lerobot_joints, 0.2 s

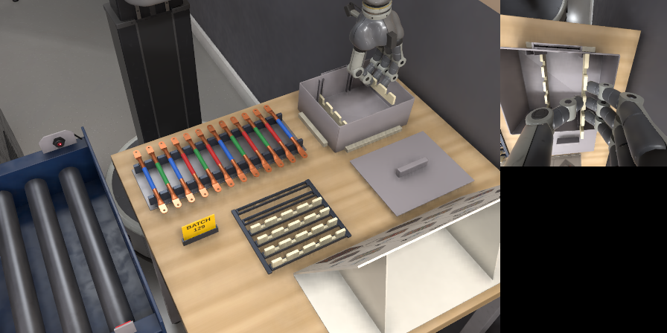R joints -10 45 33 104 -44 40 -39, 516 348 952, 4 12 -99, 1 99 12, 0, tips 0 -12 175, 30 12 178, 0 12 178, -30 12 178. Torso joints 863. Base. Camera 1222 -352 1714, -58 30 -75, 47 88 -1
{"j1.pos": -9.6, "j2.pos": 45.2, "j3.pos": 33.0, "j4.pos": 103.7, "j5.pos": -43.7, "j6.pos": 39.9, "j7.pos": -39.0, "grip.pos": 0, "thumb_x.pos": 0.0, "thumb_y.pos": -11.9, "thumb_z.pos": 175.4, "index_x.pos": 30.3, "index_y.pos": 11.8, "index_z.pos": 177.8, "middle_x.pos": 0.0, "middle_y.pos": 11.8, "middle_z.pos": 177.9, "ring_x.pos": -30.3, "ring_y.pos": 11.6, "ring_z.pos": 178.2, "t1.pos": 863.1, "forward.pos": 0.0, "left.pos": 0.0, "turn_left.pos": 0.0}

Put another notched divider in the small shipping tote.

{"j1.pos": -8.4, "j2.pos": 46.9, "j3.pos": 34.2, "j4.pos": 102.1, "j5.pos": -42.8, "j6.pos": 41.8, "j7.pos": -41.6, "grip.pos": 0, "thumb_x.pos": 0.0, "thumb_y.pos": 5.7, "thumb_z.pos": 167.0, "index_x.pos": 30.3, "index_y.pos": 2.1, "index_z.pos": 174.0, "middle_x.pos": 0.0, "middle_y.pos": 2.1, "middle_z.pos": 174.1, "ring_x.pos": -30.3, "ring_y.pos": 1.2, "ring_z.pos": 174.2, "t1.pos": 863.1, "forward.pos": 0.1, "left.pos": 0.0, "turn_left.pos": 0.0}
